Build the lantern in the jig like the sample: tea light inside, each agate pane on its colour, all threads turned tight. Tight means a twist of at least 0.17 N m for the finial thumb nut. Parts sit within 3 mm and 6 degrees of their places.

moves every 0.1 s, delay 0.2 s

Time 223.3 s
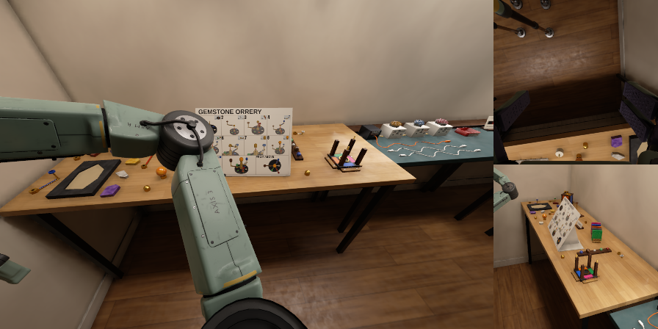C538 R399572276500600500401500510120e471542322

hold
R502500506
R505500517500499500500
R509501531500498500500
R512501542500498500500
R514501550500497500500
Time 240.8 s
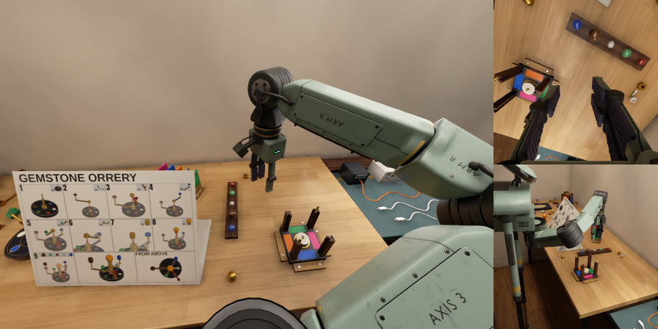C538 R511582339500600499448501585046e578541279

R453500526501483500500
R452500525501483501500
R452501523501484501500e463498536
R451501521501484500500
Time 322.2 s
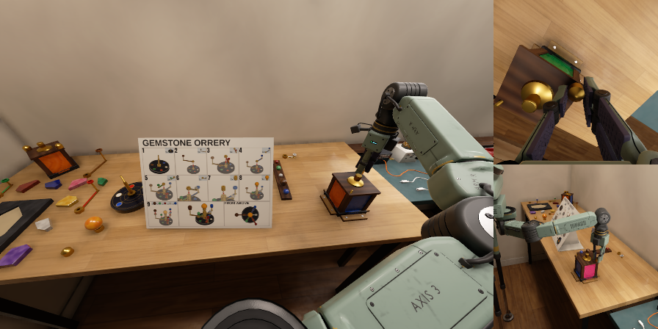C538 R605594366500600500581500559022e584556281

R500500500500552500500
R500500500500552500500
R500500500500552500500
R500500500500552500500
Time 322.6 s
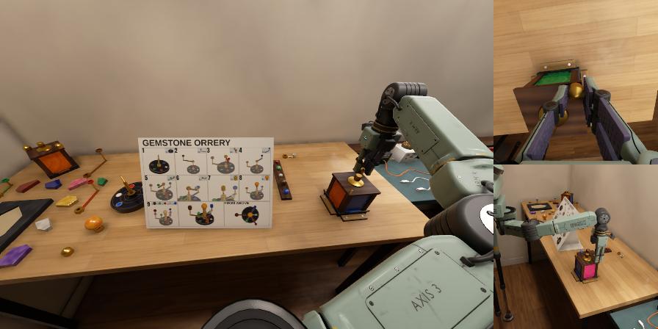C538 R605594366500600500599500488022e583555281

R500500500500552500500
R500500500500554500500
R500500499500553500500
R500500499500553500500
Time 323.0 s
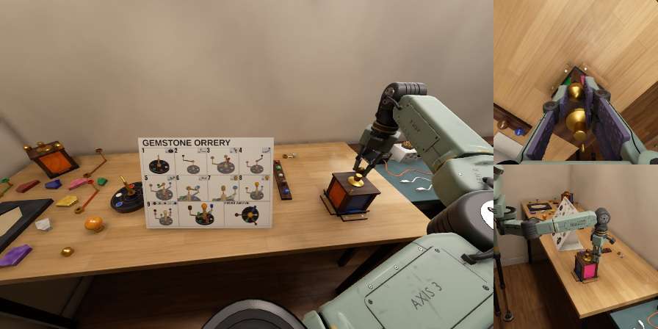C538 R605594366500600500563500422022e583553280

R500500499500554500500
R500500500500552500500
R500500500500553500500
R500500500500552500500
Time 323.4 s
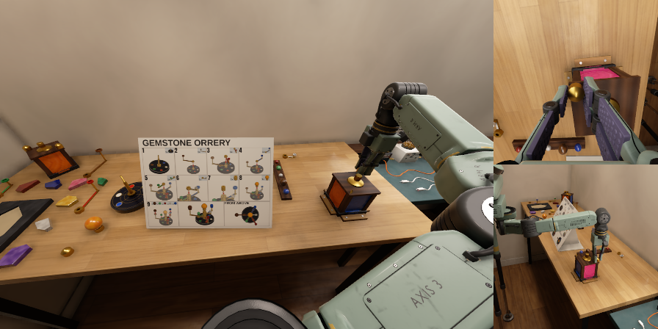C538 R605594366500600500489500401022e582550280

R500500499500553500500
R499500499500553500500
R499500500500551500500
R499500500500543500500
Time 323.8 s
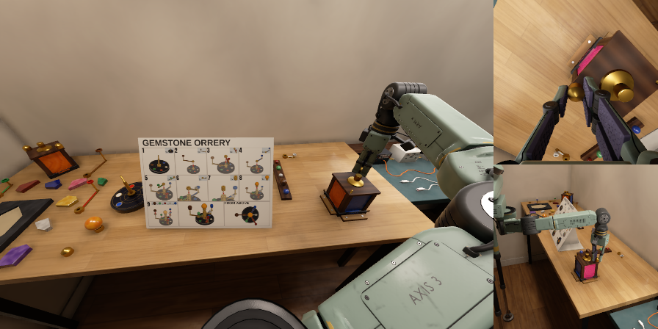C538 R605594366500600500423500436022e581548280

R500500500500532500500
R500500500500517500500
R499500500500506500500
hold
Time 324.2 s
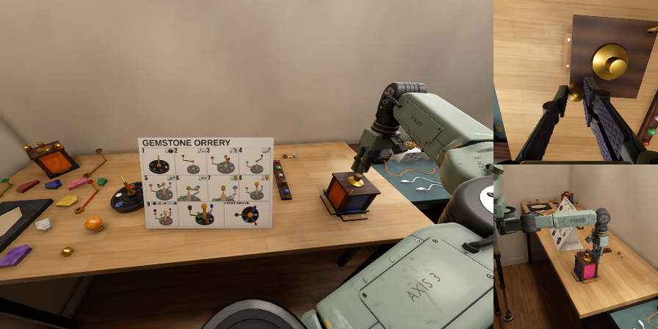C538 R605594366500600500401500487022e580546280

hold
R500500500500500500510
R500500500500500500508
hold
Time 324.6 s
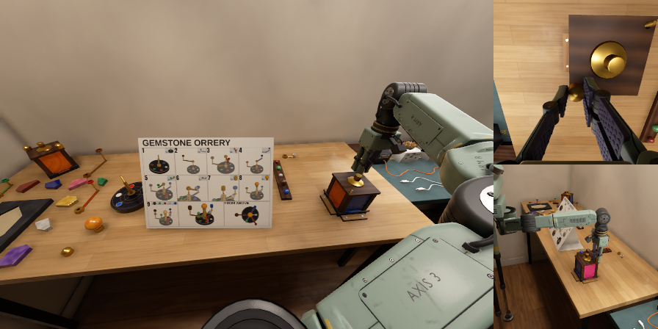C538 R605594366500600500401500489022e580546280

hold
R500500500501498500500
R500500500500489500500
R500500500500477500500
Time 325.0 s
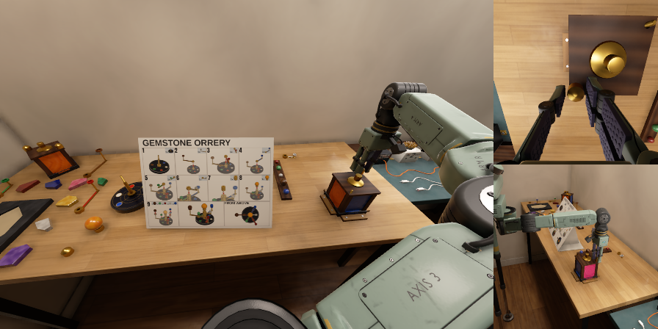C538 R605594366500600500401500489030e580546280

R499501500500462500500
R500501499500450500500
R500500500500444500500
R500499501500445500500
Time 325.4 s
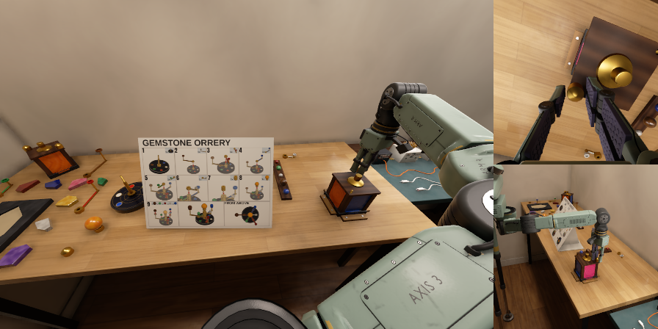C538 R605594366500600500409500459030e581547279

R500500500500443500500
R500500500500444500500
R501500500500444500500
R500500500500444500500
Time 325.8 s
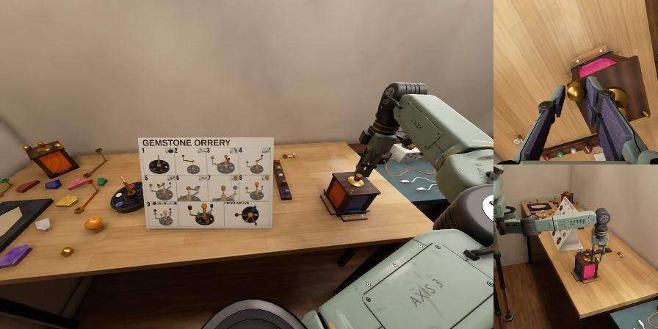C538 R605594366500600500478500402030e582549280

R500501500500443500500
R500500500500444500500
R500500500500444499500
R500500500500444500500
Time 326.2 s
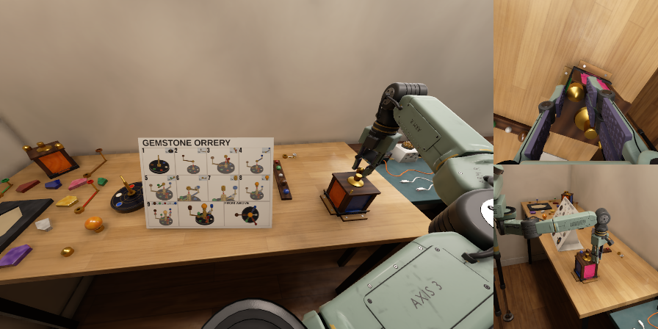C538 R605594366499600500557500418030e582552280

R500500500500444500500
R500500500500444500500
R500500500500444500500
R500500500500445500500
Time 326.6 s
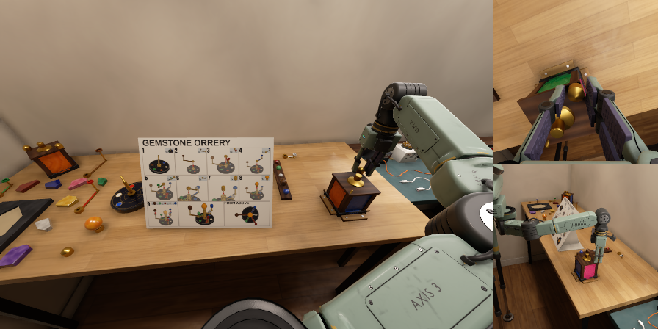C538 R605594366500600500599500487030e583554280

R500500500500445500500
R500500500500444500500
R500500500500443500500
R500500500500443500500
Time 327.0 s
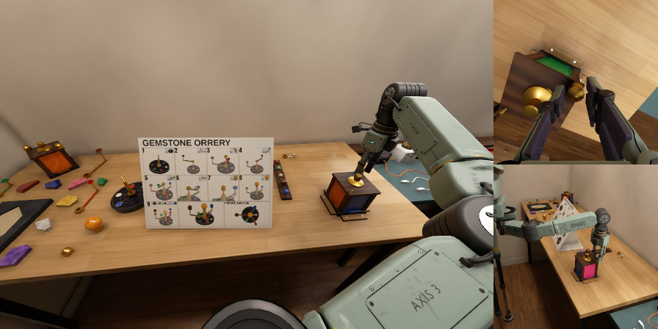C538 R605594366500600500578500562030e583555281

R500500500500445500500
R500500500500443500500
R500500500500444500500
R500500500500445500500e499496499
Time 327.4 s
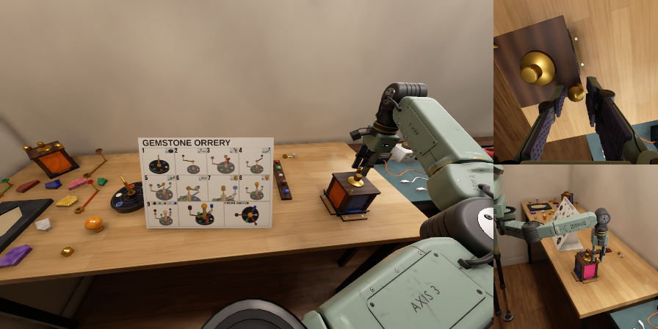C538 R605594366500600500506500600030e584557281

R500500500500443500500
R500499500500446500500
R500500500500455500500
R500500500500469500500
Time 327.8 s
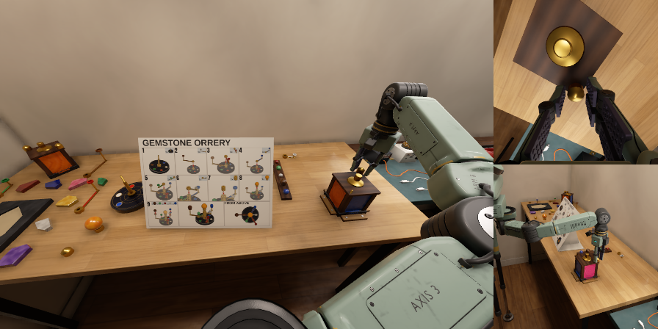C538 R605594366500600500431500572030e584556281

R500500500500483500500
R500500500500494500500
hold
hold
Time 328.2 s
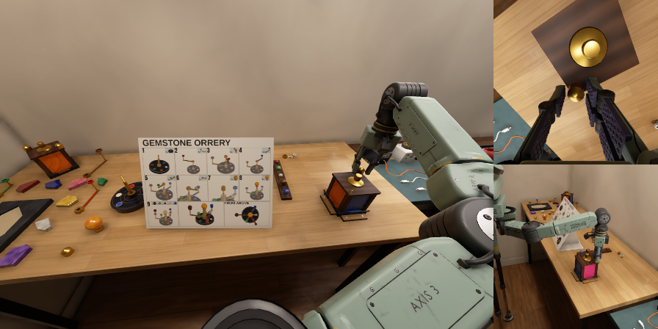C538 R605594366500600500409500540030e584557281

R500500500500501500490
hold
hold
hold
R500500500500502500496
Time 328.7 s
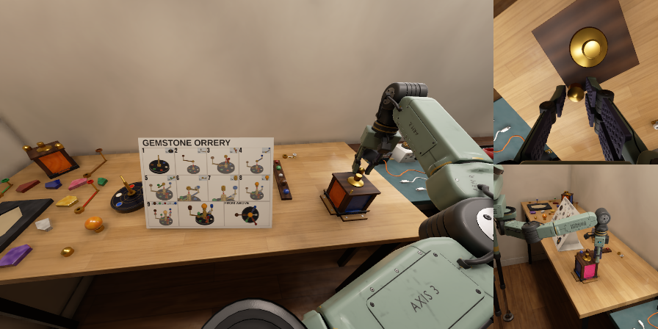C538 R605594366500600500409500541026e584557281

R500500500500511500500
R500500500500522500500
R500500500500536500500
R500500501500547500500
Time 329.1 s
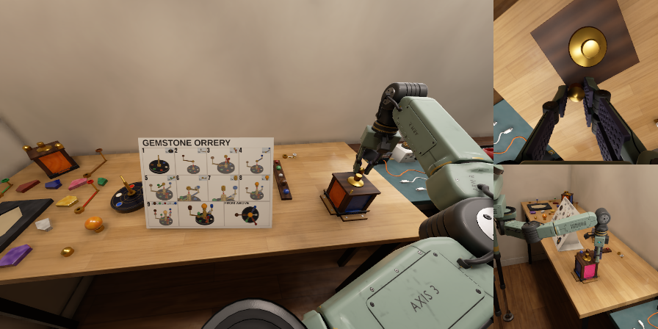C538 R605594366500600500411500546022e584557281

R500500501500552500500
R500500501501553500500
R500500500501553500500
R500500500500553500500
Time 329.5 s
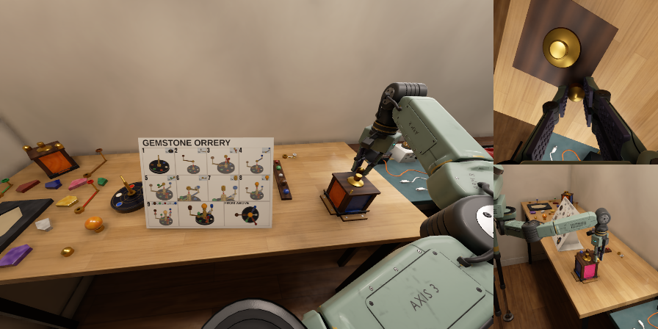C538 R605594366500600499455500589022e583556281

R500500500500553500500
R501500500500552500500
R501500500500553500500
R501500500500553499500
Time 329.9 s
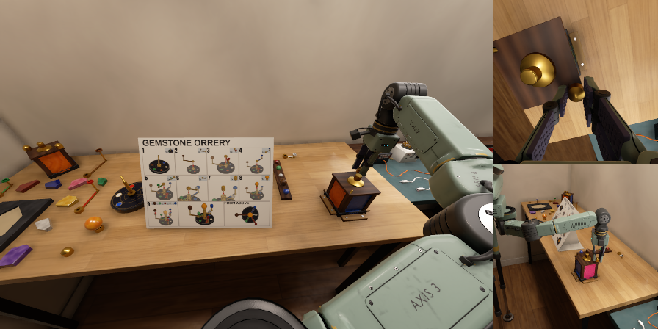C538 R605594366500600500530500595022e583554281

R501500500500552499500
R501500500500553500500
R501500500500552500500
R501500500500552499500
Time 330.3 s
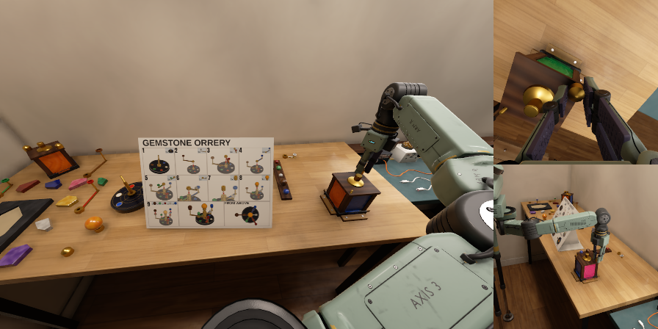C538 R605594366500600500588500547022e583553280

R501500500500552499500
R501500500500553499500
R501500499500552500500
R500500499500552500500
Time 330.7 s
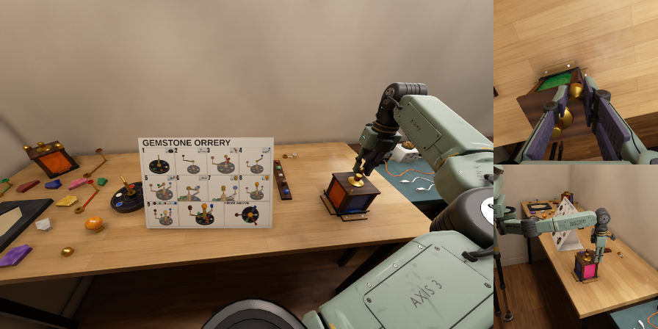C538 R605594366499600500598501481022e582551280

R500500499499553500500
R500500499499553500500
R500500499499552500500
R500500499499552500500
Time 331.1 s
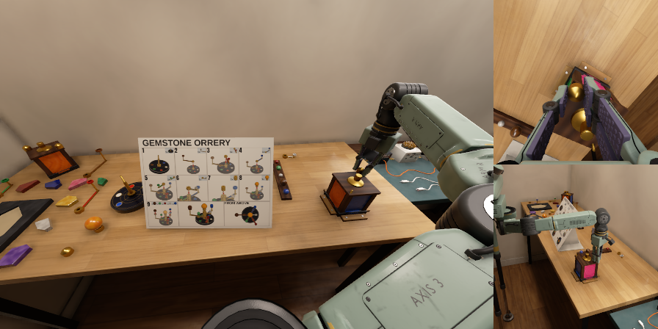C538 R605594366500600501549501413022e581548279

R500500499499552500500
R500500499499552500500
R500500500499553500500
R500500500499552500500e499500502
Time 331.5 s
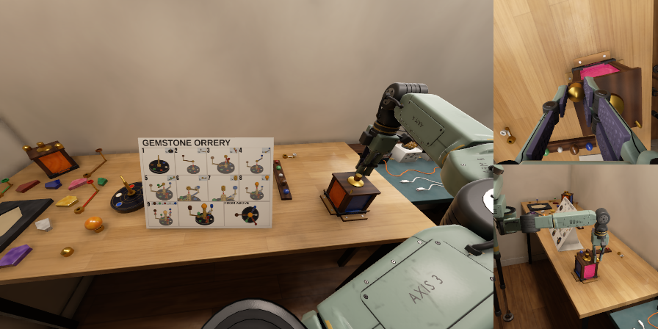C538 R605594366500600501476501403022e580546279

R499500500500554500500
R500500500500550501500
R500500500500542501500
R500500500500531500500
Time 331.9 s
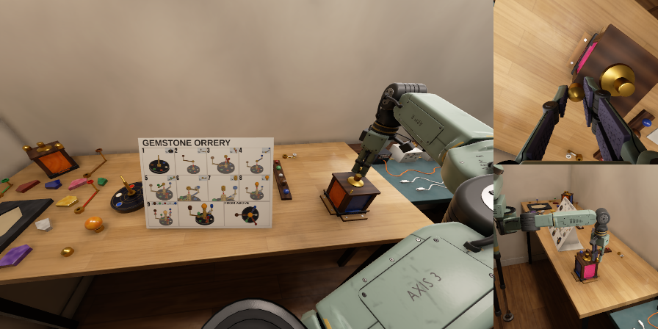C538 R605594366501600500415501448022e580544279

R499500500500518500500
hold
hold
hold
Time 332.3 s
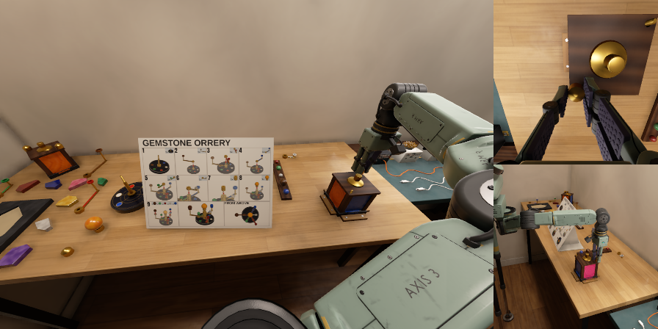C538 R605594366500600500400500491022e579542279

R500500500500500500510
R500500500500500501508
hold
R500500500
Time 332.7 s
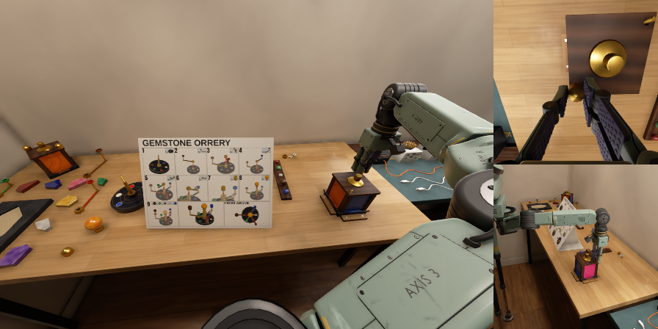C538 R605594366500600500400500493024e579542279

R500500500500494499500
R500500500500483499500
R500500500500469500500
R500500500500456500500
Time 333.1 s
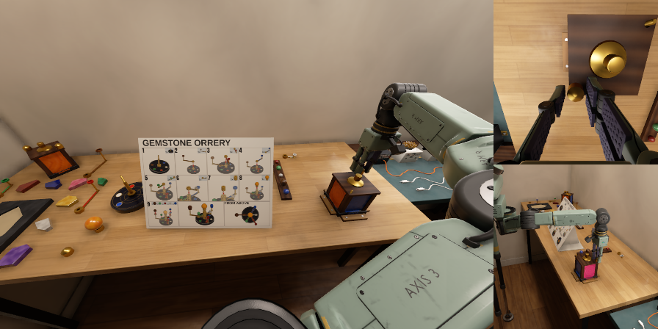C538 R605594366500600500401500487030e579543279

R500500500500448500500
R500500500500444500500
R500500500500444500500
R500500500500444500500
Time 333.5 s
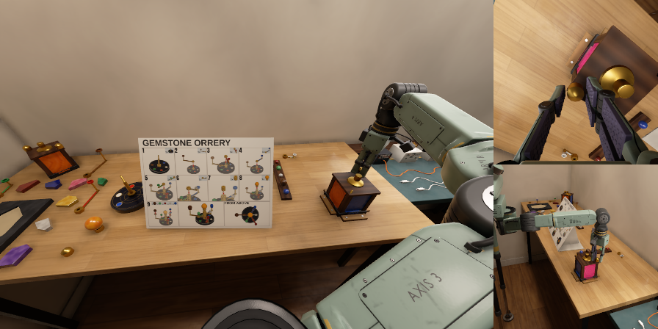C538 R605594366500600500430500429030e580545279

R500500500500445500500
R500500500500444500500
R500501500500443499500
R500501500500443499500
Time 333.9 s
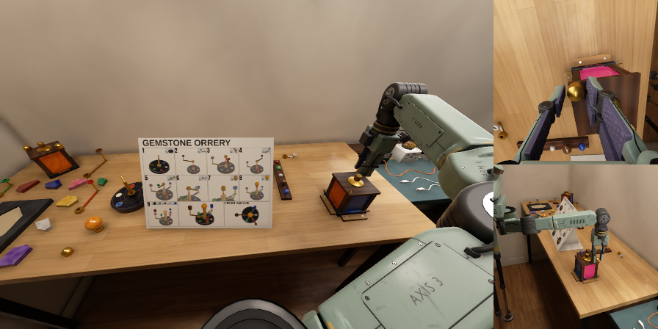C538 R605594366500600500494500400030e581548280

R500500500500444500500
R500500500500444500500
R500500500500444500500
R500500500500443500500
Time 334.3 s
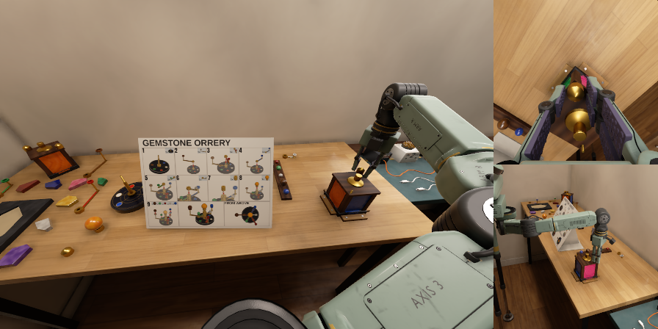C538 R605594366500600500576500435030e582550280

R500500500500443500500
R500500500500444500500
R500500500500444500500
R500500500500443499500
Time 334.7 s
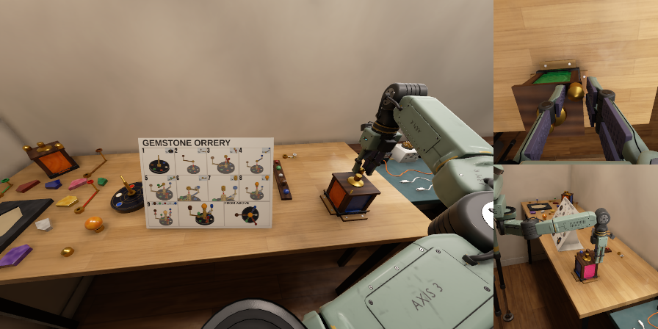C538 R605594366500600500599500512030e583553280

R500500500500443499500
R500500500500443500500
R500500500500444500500
R500500500500444500500
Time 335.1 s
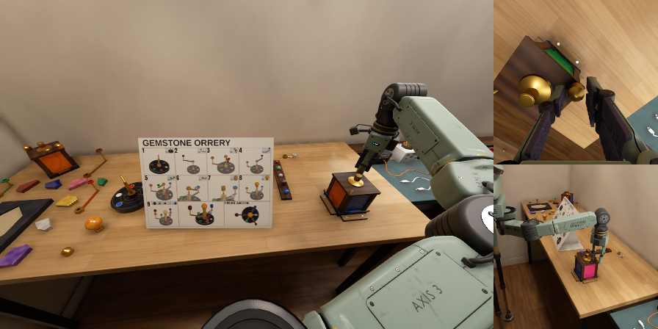C538 R605594366500600500558500581030e583555280

R500500500500443500500
R500500500500445500500
R500500500500444499500
R500500500500444499500
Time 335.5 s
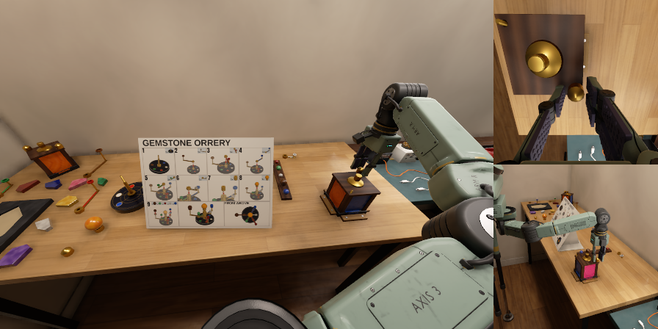C538 R605594366500600501479499598030e584556281

R500500500499449500500
R500500500499462500500
R500500500500476500500
R500500500
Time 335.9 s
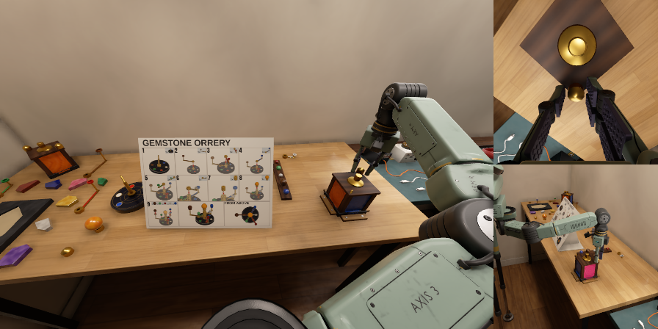C538 R605594366500600500418500557030e584557281

hold
R500500500500500500500
hold
R500500500
R500500500500500500489
hold
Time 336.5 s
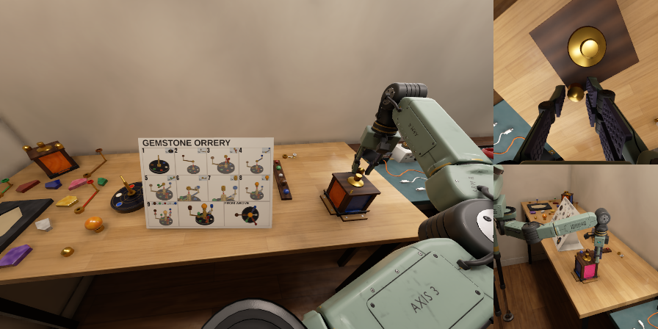C538 R605594366500600500410500544030e584558281

hold
hold
R500500500500506500500
R500500500500517500496
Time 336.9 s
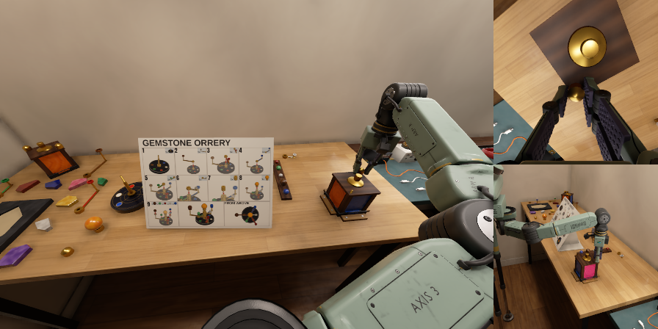C538 R605594366500600500410500544023e584558281

R500500500500531500500
R500500500500544500500
R500500500500552500500
R500500500500556500500
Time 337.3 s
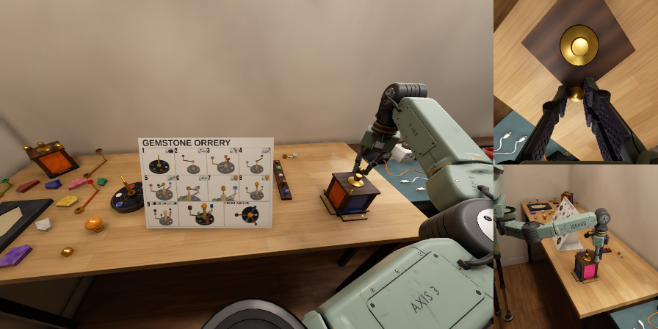C538 R605594366500600500424500565022e584557281

R500500500500557500500
R500500500500557500500
R500500500500556500500
R501500500500557500500
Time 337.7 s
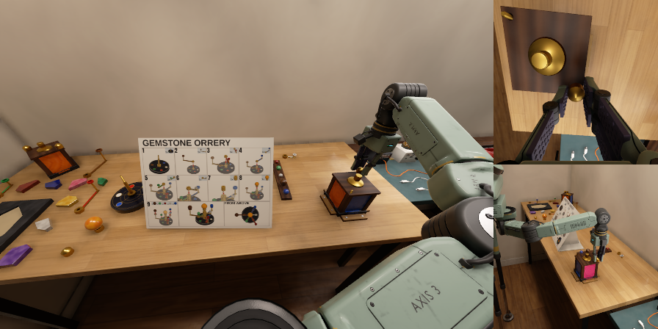C538 R605594366500600500492500600022e584556281

R501500500500556500500
R501500500500556500500
R501500500500555500500
R501500500500557500500
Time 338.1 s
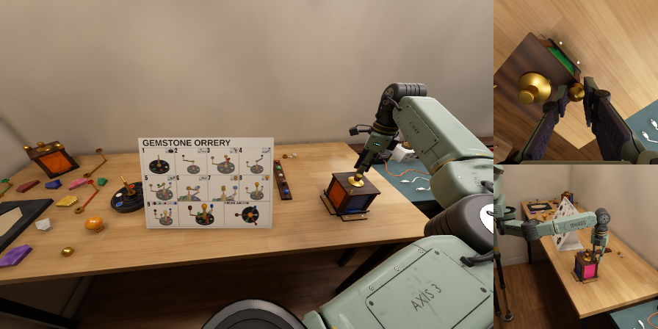C538 R605594366500600500568500573022e583554281

R501500500500556500500
R501500500500556500500
R500500500500556500500
R500500500500557500500
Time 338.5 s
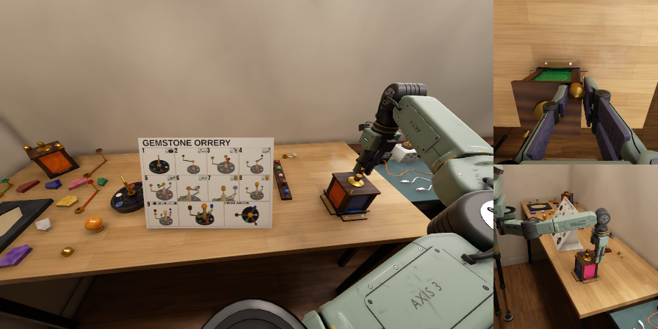C538 R605594366500600500600500501022e583552280

R500500499500556500500
R500500499500556500500
R500500499500555500500
R500500499500555500500
